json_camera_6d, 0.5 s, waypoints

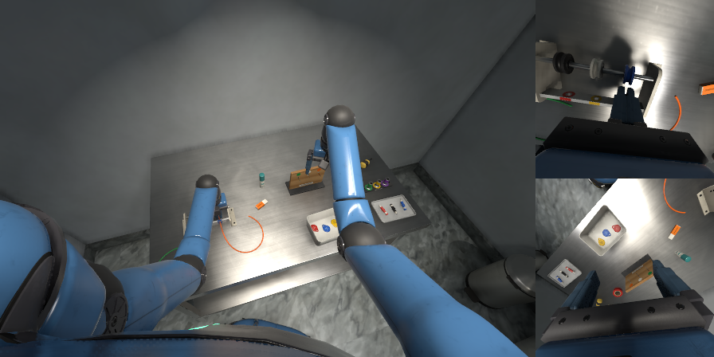R 189 -22 796, 0 60 80, -97 -18 14, 94. L -208 154 986, 0 59 81, 96 -23 17, 3. Base. Camera 942, 0 -60 -80
{"right": {"position": [0.189, -0.022, 0.796], "rotation": [-0.226, 0.778, -0.586, -0.974, -0.180, 0.136], "gripper": 0.094}, "left": {"position": [-0.208, 0.154, 0.986], "rotation": [-0.284, -0.776, 0.563, 0.959, -0.229, 0.168], "gripper": 0.003}, "base": [0.000, 0.000, 0.000]}

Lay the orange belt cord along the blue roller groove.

{"right": {"position": [0.190, -0.022, 0.795], "rotation": [-0.226, 0.779, -0.585, -0.974, -0.181, 0.135], "gripper": 0.094}, "left": {"position": [-0.219, 0.115, 0.990], "rotation": [-0.275, -0.807, 0.522, 0.961, -0.222, 0.163], "gripper": 0.000}, "base": [0.000, 0.000, 0.000]}
